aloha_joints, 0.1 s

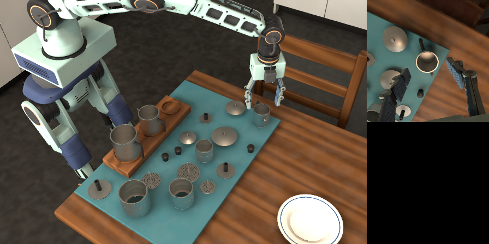R joints -11 68 27 55 -28 63 -94, 640 255 118, 0 0 -100, 77 64 0, 82. Torso joints 410. Base. Camera 1032 -655 1090, -43 53 -74, 82 57 -7
[-0.184, 1.187, 0.478, 0.956, -0.495, 1.095, -1.644, 0.60, 0.410, 0.000, 0.000, 0.000]

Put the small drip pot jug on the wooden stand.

[-0.183, 1.186, 0.478, 0.960, -0.496, 1.090, -1.643, 0.60, 0.410, 0.000, 0.000, 0.000]
